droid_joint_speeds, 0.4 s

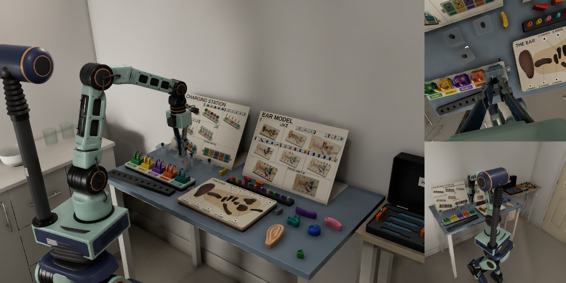R joints 4 13 -17 103 4 64 -7, 448 -144 158, 1 0 -100, -28 -96 0, 13. Torso joints 289. Base. Camera -1003 -1048 935, 81 42 -40, 44 -90 -5

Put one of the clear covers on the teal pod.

[-0.01, -0.03, 0.01, 0.10, -0.01, -0.08, 0.01, 1.00, 0.000, 0.000, 0.000, 0.000]
